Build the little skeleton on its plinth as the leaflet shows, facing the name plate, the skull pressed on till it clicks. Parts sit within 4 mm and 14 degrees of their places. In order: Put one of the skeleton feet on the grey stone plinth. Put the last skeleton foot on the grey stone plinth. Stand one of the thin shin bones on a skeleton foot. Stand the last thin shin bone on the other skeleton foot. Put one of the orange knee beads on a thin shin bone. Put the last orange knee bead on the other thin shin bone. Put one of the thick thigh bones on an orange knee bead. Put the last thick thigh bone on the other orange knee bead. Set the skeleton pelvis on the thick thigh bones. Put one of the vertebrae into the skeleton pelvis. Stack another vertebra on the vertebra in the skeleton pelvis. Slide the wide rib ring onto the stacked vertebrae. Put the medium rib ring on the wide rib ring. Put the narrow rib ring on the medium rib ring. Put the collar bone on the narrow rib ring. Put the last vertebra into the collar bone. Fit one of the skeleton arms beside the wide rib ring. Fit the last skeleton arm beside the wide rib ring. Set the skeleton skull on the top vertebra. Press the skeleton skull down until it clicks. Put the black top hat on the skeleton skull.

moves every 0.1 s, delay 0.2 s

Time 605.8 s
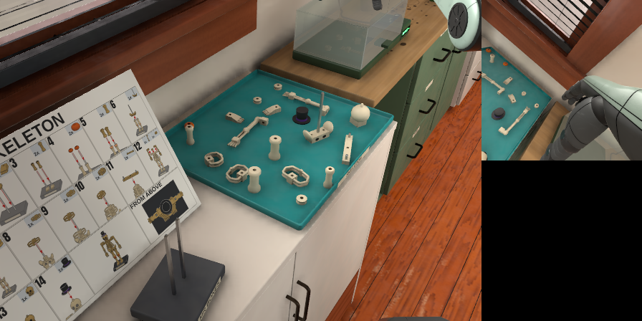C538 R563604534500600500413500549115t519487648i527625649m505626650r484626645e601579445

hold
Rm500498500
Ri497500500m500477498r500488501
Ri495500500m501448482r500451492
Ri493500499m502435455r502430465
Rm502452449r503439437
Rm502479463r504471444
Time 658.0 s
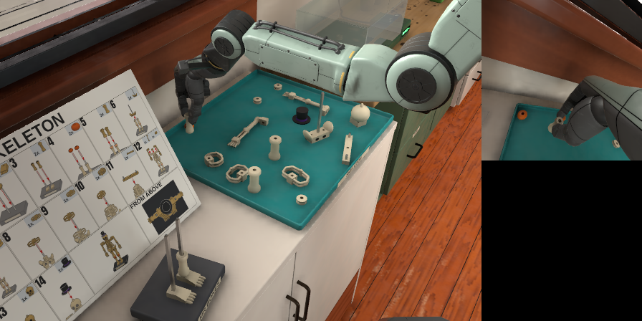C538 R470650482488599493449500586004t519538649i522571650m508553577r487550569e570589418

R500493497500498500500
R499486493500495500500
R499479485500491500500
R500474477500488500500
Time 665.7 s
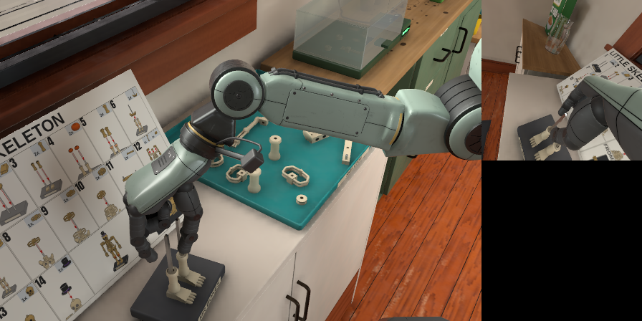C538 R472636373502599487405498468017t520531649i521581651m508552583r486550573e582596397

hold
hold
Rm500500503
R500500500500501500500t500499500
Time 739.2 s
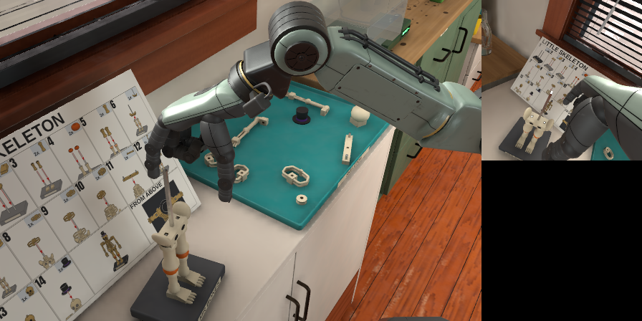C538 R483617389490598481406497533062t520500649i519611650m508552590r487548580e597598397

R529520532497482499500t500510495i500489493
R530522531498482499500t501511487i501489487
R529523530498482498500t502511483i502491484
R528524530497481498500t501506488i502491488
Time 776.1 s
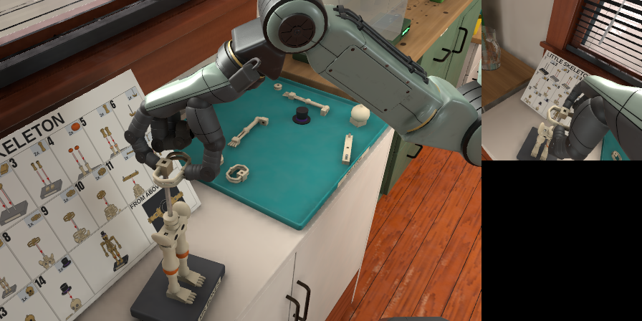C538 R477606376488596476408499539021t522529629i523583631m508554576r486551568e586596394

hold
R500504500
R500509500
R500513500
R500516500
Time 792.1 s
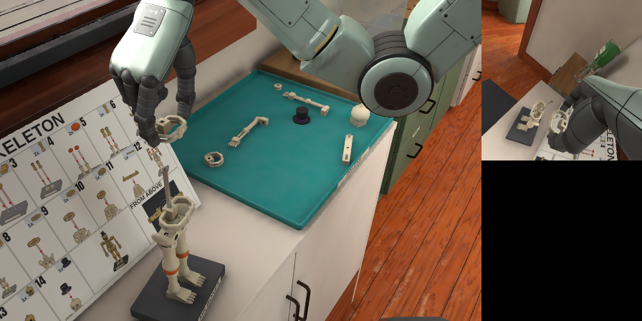C538 R474594390501600504453504412032t519521649i520590650m508554576r486552568e553583406

R499503497499495500500
R500503499499497500500
hold
hold
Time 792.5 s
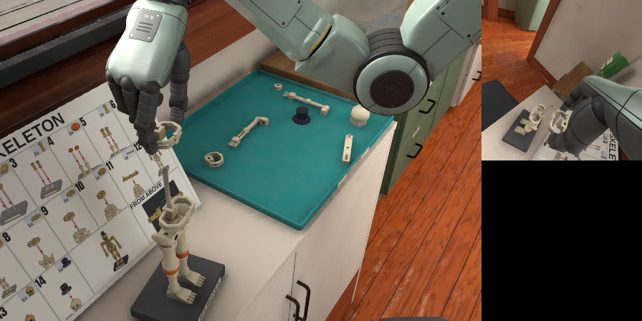C538 R473595388500600502461502408032t519521649i519590650m508554576r486552568e552582405

R502500494
R503500487
R505501482
R506502480
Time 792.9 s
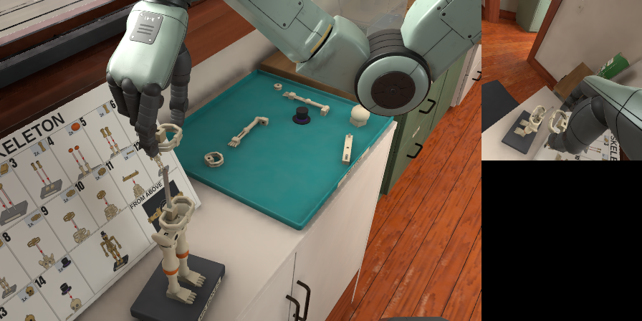C538 R474595385500600502461502408032t519521649i519590650m508554576r486552568e553583404

R505502482t499510499
R504503484
R503504489
R502504494
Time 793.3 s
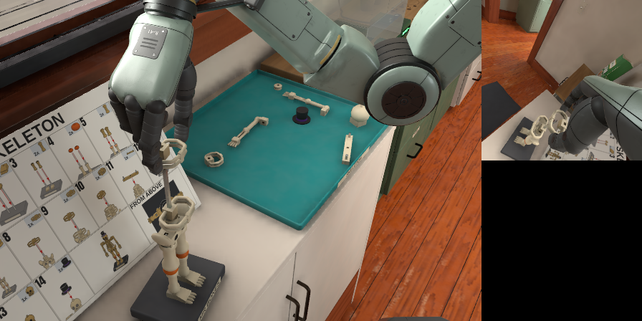C538 R476596377500600502461502408032t518521649i520590650m508554576r486552568e555585401

R501503498
R500504499
R500504500
R500504500
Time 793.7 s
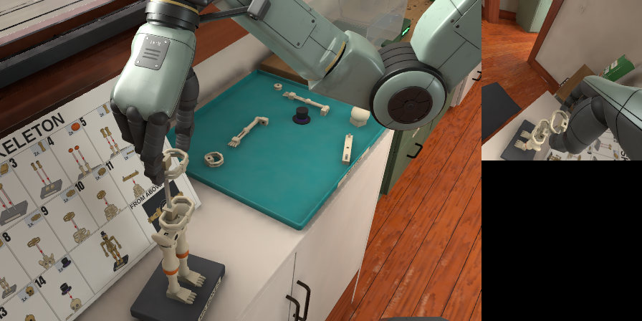C538 R476598375500600502461502408032t518521649i520590650m508554576r486552568e556585400

R500504500t502510499
R500504500
hold
hold
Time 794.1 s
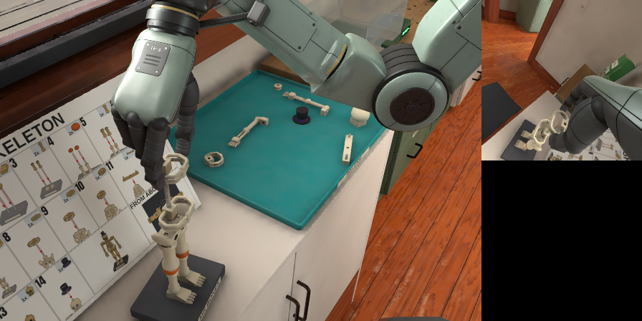C538 R476600375500600502461502408032t518521649i520590650m508554576r486552568e557586400

hold
R500502500500499499500
R500504501499499498500
R499504501499500497500
R499503500499501496500
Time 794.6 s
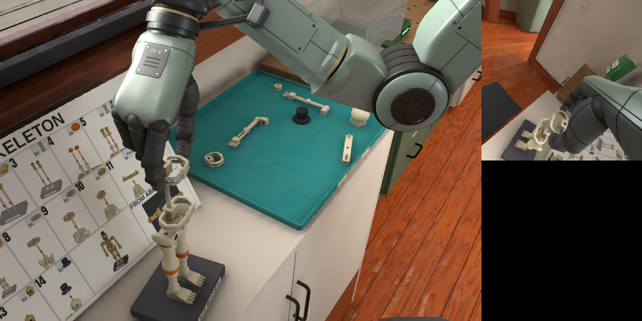C538 R476601375501600502462502408032t519521649i520590650m508554576r486552568e557586400

R499503500498500495500
R499504501497500494500
R498505501497500494500
R498506501497500494500
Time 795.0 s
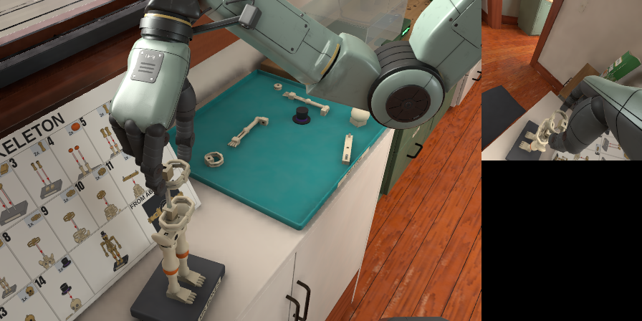C538 R476602375508600499462502408032t519521649i520590650m508554576r486552568e554584401

R499506501497501493500
R499505500497501493500
R499505500497500494500
R498506501497500494500
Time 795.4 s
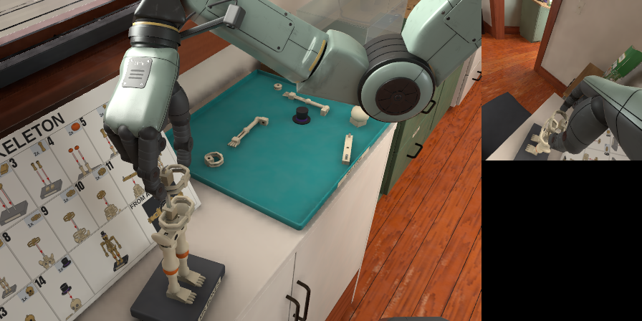C538 R476605376518598495461502408032t519521649i520590650m508554576r486552568e551582402

R498506501497500493500
R499506501498500493500
R499506501498500493500
R499506501497500494500
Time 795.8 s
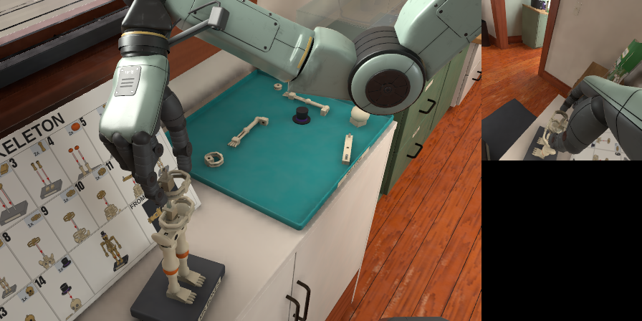C538 R476608376529595490462502408032t519521649i519590650m508554576r486552568e548580403

R499506501497500494500
R499506501497501493500
R498506500497501493500
R498507500497500494500
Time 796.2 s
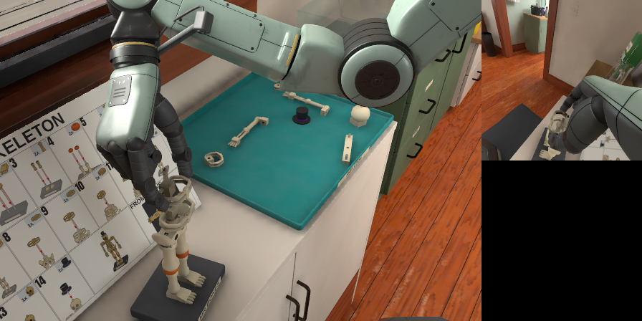C538 R476610376538591487462502408032t519521649i519590650m508554576r486552568e544577404

R499509501498500496500
R500512501499500497500
R500511500
R500507500
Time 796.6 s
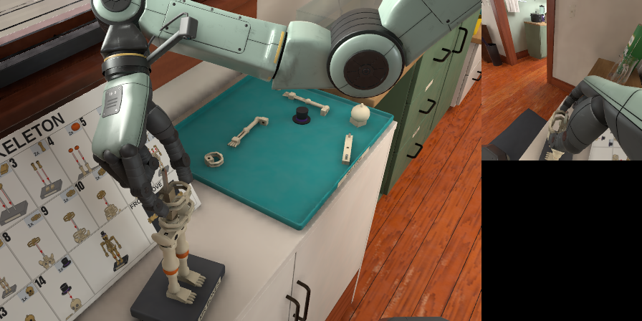C538 R476614376546587483462502408032t519521649i519590650m508554576r486552568e541575405

R500504500
hold
R500500500
hold
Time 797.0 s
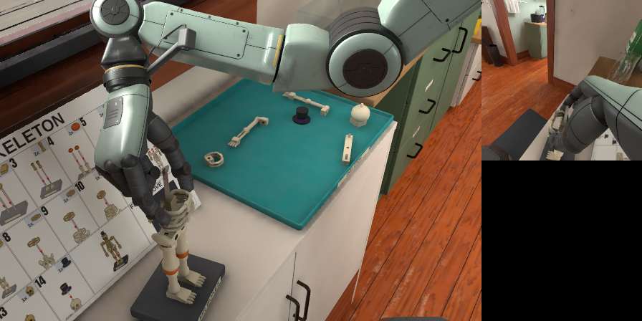C538 R476617376546587483462502408032t519521649i520590650m508554576r486552568e541575405

Rt501507499i501493499
Rt500502500i500498500
R500499500t500499500i500501500
hold
R500498500t500499500i500501500
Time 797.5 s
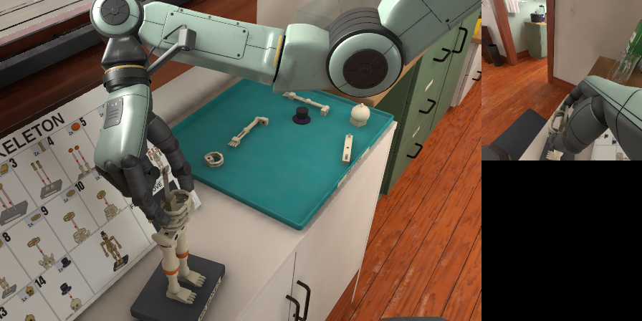C538 R476616376546587483462502408033t519520649i519591650m508554576r486552568e541575405

R498496501t500499500i500501500
R497495502t500497500i500503500
R495492502t500494500i500506500m500499504r500498503
R495490502i500506500m500500507r500497507
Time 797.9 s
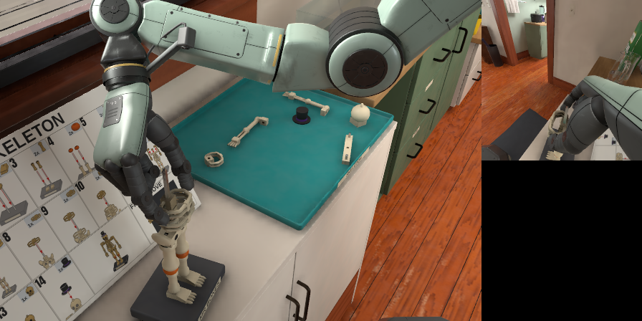C538 R475615376546587483462502408035t519519649i519592650m508554576r486552568e541574405

R495491502t501497500m500500507r500497508
R497494501m500500507r500498507
Rm500499506r500499505
R499499500m500499505
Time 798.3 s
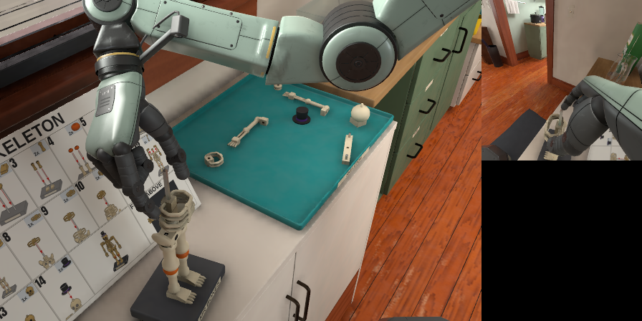C538 R473612377546587483462502408043t519514649i519598650m508554583r487549575e538572406

Rr500500502
Rm500500502
hold
Rt500497500i500504500
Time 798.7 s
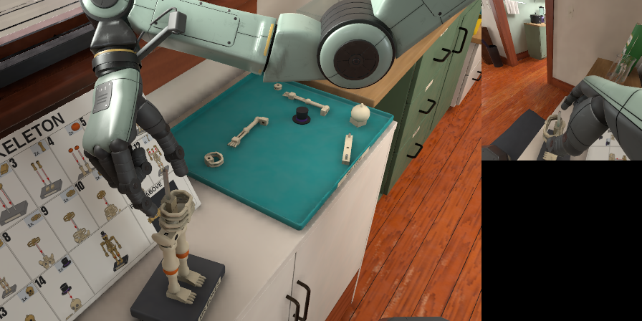C538 R473611377546587483462502408043t520514649i519598650m508552589r487548579e538572406

Rt500489501i500513501
Rt500480500i500521499
Rt500478499i501521498
Rt500484497
Rt500492498
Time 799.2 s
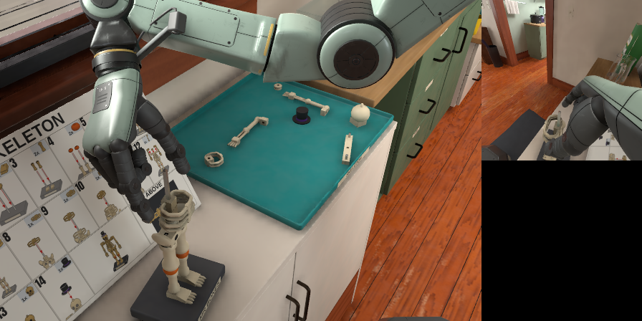C538 R473611377546587483462502408066t520499650i519615651m508552590r487548579e538572406

hold
Ri500501500
hold
hold
R499495505500501500500t500507501i500499500
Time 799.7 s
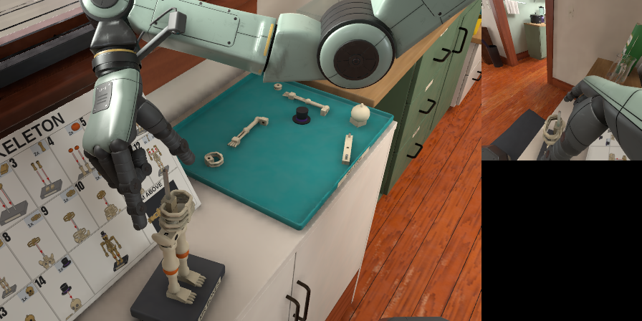C538 R473611377546587483462502408083t520487647i520625649m508552590r487548579e538572406

R498491512501503501500t500510501i499495501
R499492523502504502500t500512501i499492502
R502496533503505503500t500511500i500490501
R505500543503507504500t500511500i500489500
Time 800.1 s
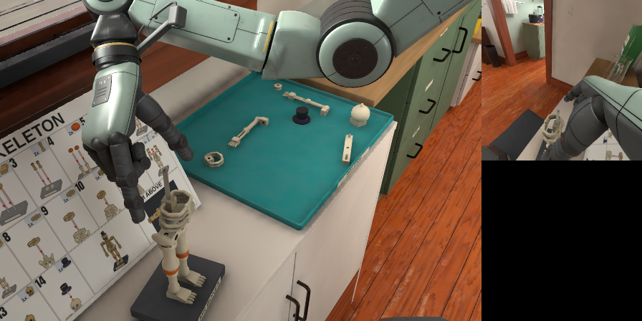C538 R472609380545588483459503409073t520495648i520622649m508553590r487548579e539572408

R508505548503508504500t500511500i500489500
R509510550504509504500t500510496i500490500
R509513550504509504500t500511489i500490497
R510517548504508504500t501511482i500489490
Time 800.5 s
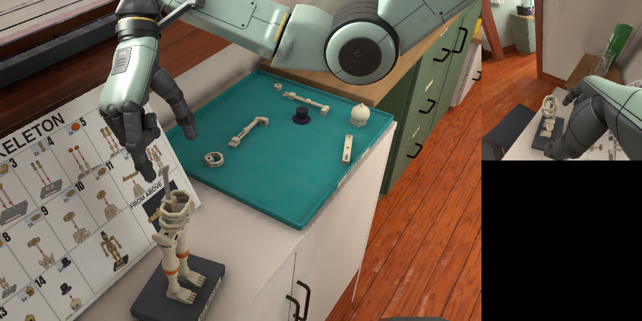C538 R474610400537591482449504414053t520508649i519608650m508553590r487548579e546576416

R510520546504508505500t501507486i501490485
R510523545505508505500t502504490i502493486
R511526544505508504500
R510528543504508504500t501502498i500500501
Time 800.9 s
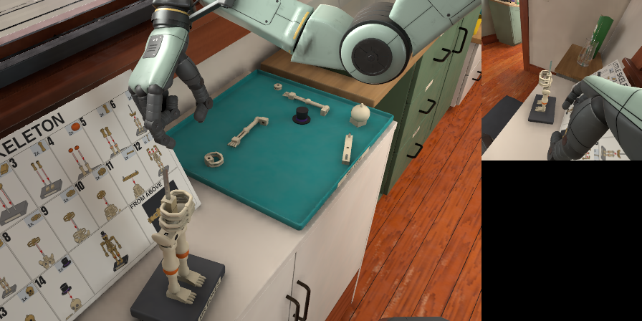C538 R477618421528594483437504422032t521521631i520593638m508553590r487548579e554580423

R510530541504508505500t500505499i500497503m500500498r500500498
R509532540505508505500t499501501i500498499m499500500r500500501
R509533538505509505500t499504501i501493496m500500498r500500499
R509534537505509505500t500509499i502488494m500500496r500500497
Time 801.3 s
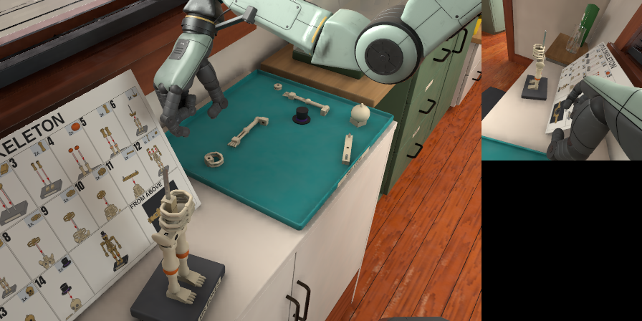C538 R482631441520597485428504431028t522525629i521590636m508553589r487548578e561583428

R509536536505508505500t501514497i502486494
R508537534505508505500t501496500i500504499m500500502r500500502
R508537530504508504500t500490501i498511501
R506534525504507504500i498512502
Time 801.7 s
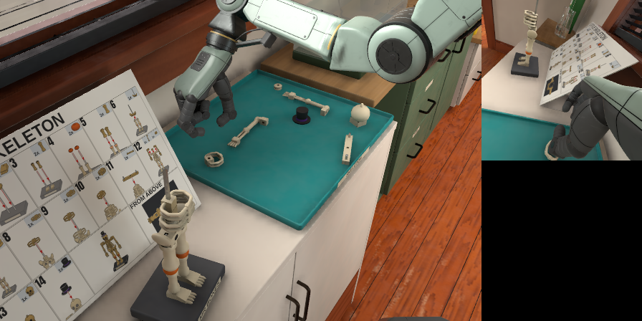C538 R485647457511599489419502441011t522535628i524577628m508553585r487548576e567584431

R504528519504506504500
R502521511503504503500
R501514505502503501500
R500507501
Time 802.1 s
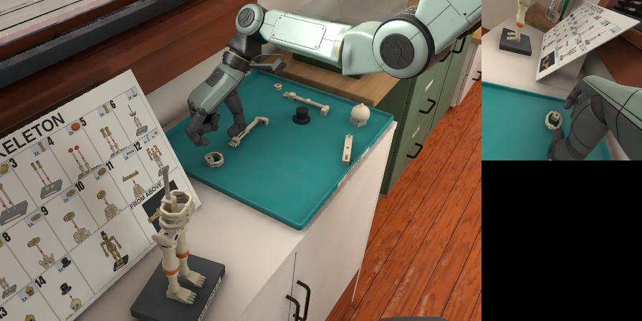C538 R487661468505600493413500450029t522523629i522590630m508553589r487548580e569584434

hold
hold
hold
hold
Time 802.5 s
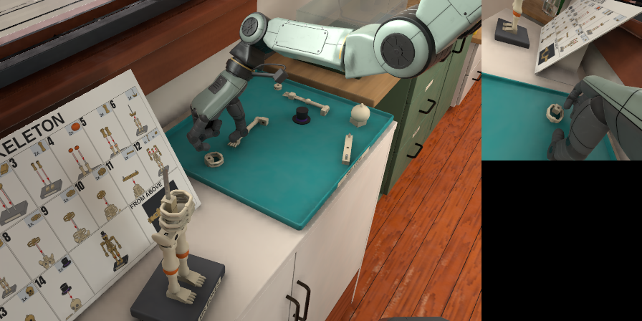C538 R487663468504600494412501452029t522523629i522590630m508553589r487548580e569584434

R495502494500500501500
R491506489
R492512489
R494516492
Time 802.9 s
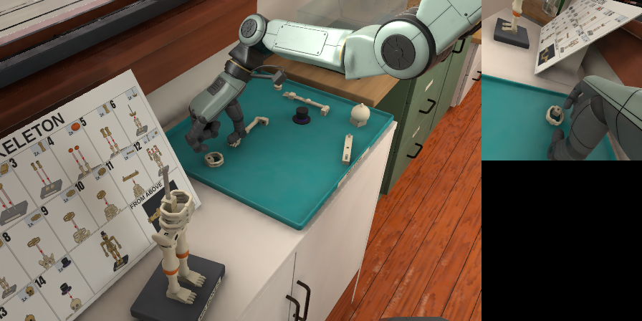C538 R485665466503600494412500452029t522523629i522590630m508553589r487548580e568584433

R497515496
R499511499
R500506500
hold
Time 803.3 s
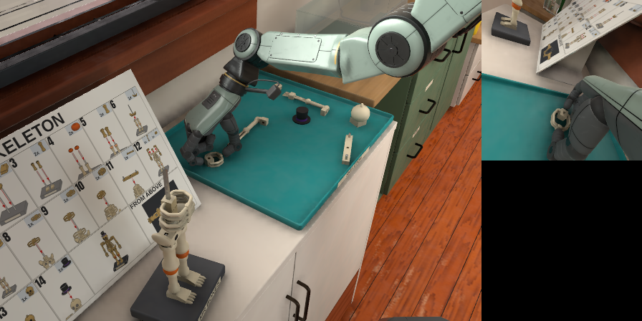C538 R484671464503600494412500452029t522523629i522590630m508553589r487548580e566583433

hold
Rt500501500i500498500
Rt501504500i501495500
hold
Rt500504500i500495500
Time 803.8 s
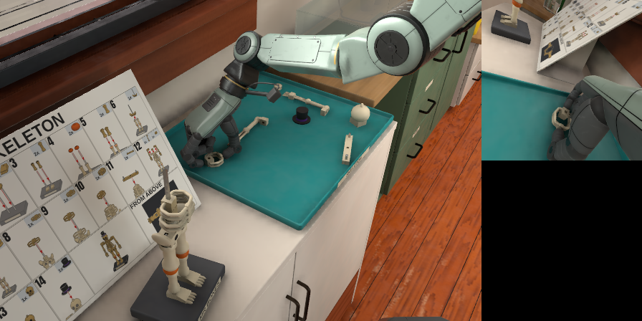C538 R484671464503600494412500452028t522523629i522589630m508553589r487548580e566583434

Rt500504500i500495500
Ri501495500
Rt500500499i500499499
Rt500502498i500497498m500500497r500501497
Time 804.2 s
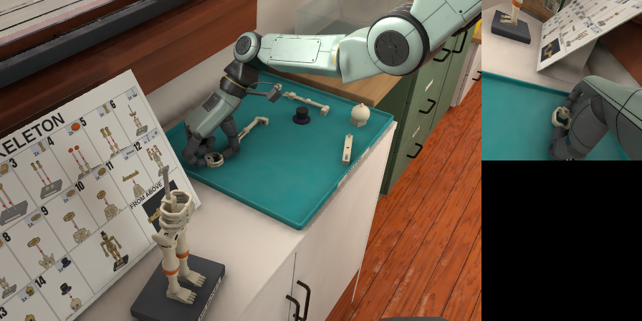C538 R484671464503600494412500452021t522527629i523583631m508553589r487548580e566583434

R500499500t500503498i500497498m500500496r500500496
R500495500t501505499i501495499
R500490500m500500496r500500497
R500486500m500500496r500500497
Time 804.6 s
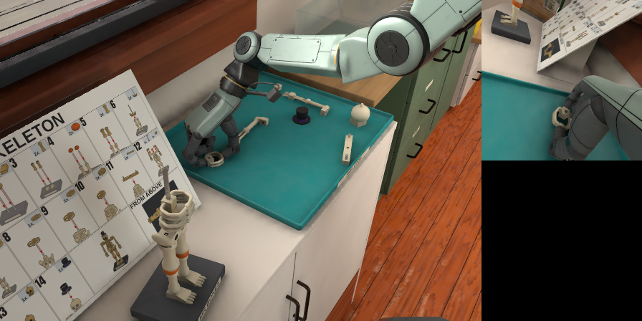C538 R484671464503600494412500452021t522528628i523583630m508553586r487549577e566583433

R500483500m500500496r500500497
R500485500m500500496r500501497
R500490500m500500496r500501497
R500495500
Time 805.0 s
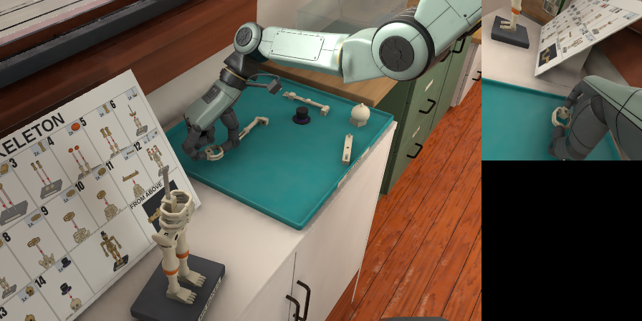C538 R484664464503600494412500452020t523528629i523583631m508553582r487548573e568585431

Rm500500497r500501497
hold
Rm500501498r500501497
R500499500
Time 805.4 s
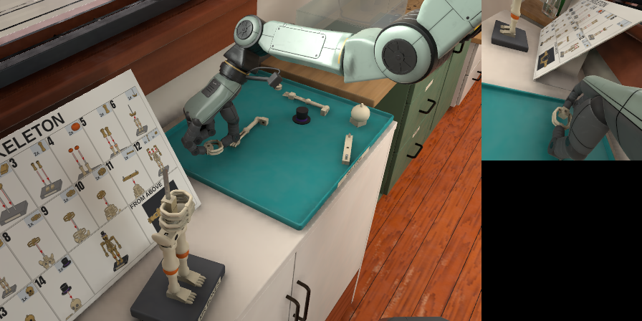C538 R484663464503600494412500452020t523528629i523583631m508553577r486550570e568585431

R500493498500501500500
R500485495500503500500
R499476489500506500500
R500469483500509500500
